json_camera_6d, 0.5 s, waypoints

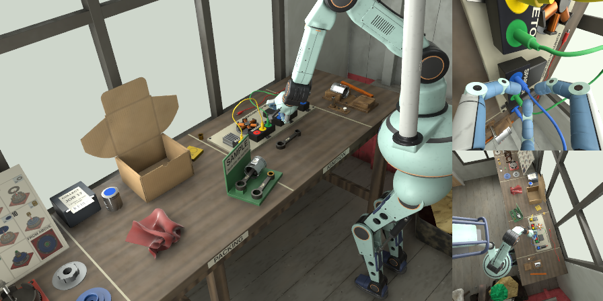R 224 -167 1693, -11 17 98, -23 -96 14, 25, tips 0 -20 133, 18 10 132, -18 10 132. Base. Camera 947, -11 -81 -58
{"arm": {"position": [0.224, -0.167, 1.693], "rotation": [-0.966, 0.212, -0.145, -0.233, -0.962, 0.144], "gripper": 0.025, "thumb": [0.000, -0.020, 0.133], "index": [0.018, 0.010, 0.132], "middle": [-0.018, 0.010, 0.132]}, "base": [0.000, 0.000, 0.000]}

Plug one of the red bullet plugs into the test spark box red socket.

{"arm": {"position": [0.223, -0.177, 1.679], "rotation": [-0.976, 0.160, -0.151, -0.182, -0.972, 0.147], "gripper": 0.027, "thumb": [0.000, -0.021, 0.133], "index": [0.019, 0.011, 0.133], "middle": [-0.018, 0.011, 0.133]}, "base": [0.000, 0.000, 0.000]}
